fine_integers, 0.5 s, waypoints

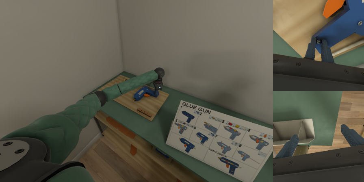R 645 -560 1167, 0 0 -100, 0 -100 0, 110. L 867 98 857, 0 0 -100, 87 49 0, 15. Base. Head 20 40. Camera 143 24 1481, 71 26 -65, 34 -94 -1
64456,-56044,116742,-31402,1,27,11000,86750,9774,85687,-15796,-27150,12,1507,0,0,0,3474,6992

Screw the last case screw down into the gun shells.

64470,-56045,116740,-31409,0,34,11000,86815,9800,85689,-25329,-18639,58,707,0,0,-1,3468,6993
